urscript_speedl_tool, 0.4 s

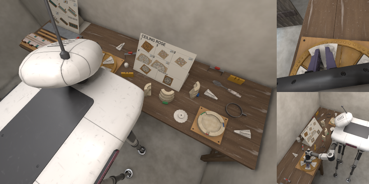R -499 889 760, -64 75 13, 21 1 98, 15. Base. Camera 965, -7 89 45, 100 7 0

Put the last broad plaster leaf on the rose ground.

speedl(in_tool([-0.005, 0.010, 0.003, -0.01, 0.02, -0.01]), a=5)
rq_move(255)
set_base([0.000, 0.000, 0.000])
